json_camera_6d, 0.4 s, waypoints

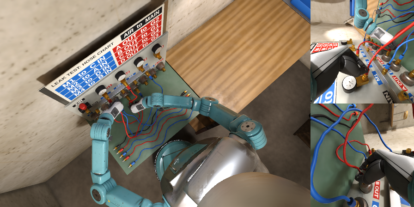R -134 6 1204, -35 -25 90, -80 58 -15, 11, tips 15 28 124, 15 65 125, 6 44 74. L -221 1 992, -42 -32 85, -78 61 -15, 0, tips 16 -40 124, 17 -51 125, 7 -44 69. Base. Camera 2104, 0 -25 -97
{"right": {"position": [-0.134, 0.006, 1.204], "rotation": [0.483, 0.778, 0.402, -0.802, 0.577, -0.152], "gripper": 0.011, "thumb": [0.015, 0.028, 0.124], "index": [0.015, 0.065, 0.125], "middle": [0.006, 0.044, 0.074]}, "left": {"position": [-0.221, 0.001, 0.992], "rotation": [0.470, 0.722, 0.508, -0.776, 0.612, -0.153], "gripper": 0.000, "thumb": [0.016, -0.040, 0.124], "index": [0.017, -0.051, 0.125], "middle": [0.007, -0.044, 0.069]}, "base": [0.000, 0.000, 0.000]}

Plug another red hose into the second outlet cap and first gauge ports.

{"right": {"position": [-0.135, 0.005, 1.205], "rotation": [0.484, 0.778, 0.400, -0.802, 0.577, -0.151], "gripper": 0.011, "thumb": [0.015, 0.029, 0.125], "index": [0.014, 0.067, 0.125], "middle": [0.007, 0.043, 0.073]}, "left": {"position": [-0.217, 0.009, 0.998], "rotation": [0.469, 0.711, 0.524, -0.766, 0.623, -0.160], "gripper": 0.000, "thumb": [0.016, -0.043, 0.122], "index": [0.017, -0.047, 0.124], "middle": [0.007, -0.044, 0.070]}, "base": [0.000, 0.000, 0.000]}
